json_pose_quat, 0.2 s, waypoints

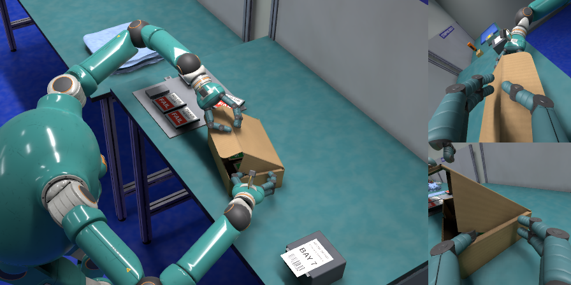R 608 -175 71, 48 83 -26, 86 -51 -1, 60, tips 0 -39 146, 12 39 147, -12 38 147. L 555 -64 176, 38 -81 -44, -80 -5 -60, 12, tips 0 12 142, 12 -17 146, -12 -17 147. Base. Camera 189 -1343 1327, 18 72 -67, 97 -22 2
{"right": {"position": [0.608, -0.175, 0.071], "rotation": [0.307, -0.691, -0.391, -0.525], "gripper": 0.060, "thumb": [0.000, -0.039, 0.146], "index": [0.012, 0.039, 0.147], "middle": [-0.012, 0.038, 0.147]}, "left": {"position": [0.555, -0.064, 0.176], "rotation": [0.104, 0.507, -0.680, 0.519], "gripper": 0.012, "thumb": [0.000, 0.012, 0.142], "index": [0.012, -0.017, 0.146], "middle": [-0.012, -0.017, 0.147]}, "base": [0.000, 0.000, 0.000]}

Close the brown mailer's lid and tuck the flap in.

{"right": {"position": [0.610, -0.176, 0.067], "rotation": [0.307, -0.689, -0.394, -0.525], "index": [0.012, 0.038, 0.146], "middle": [-0.012, 0.039, 0.147]}, "left": {"position": [0.574, -0.061, 0.155], "rotation": [0.103, 0.516, -0.682, 0.508], "gripper": 0.025, "thumb": [0.000, 0.024, 0.147], "index": [0.012, -0.018, 0.146], "middle": [-0.012, -0.018, 0.147]}}
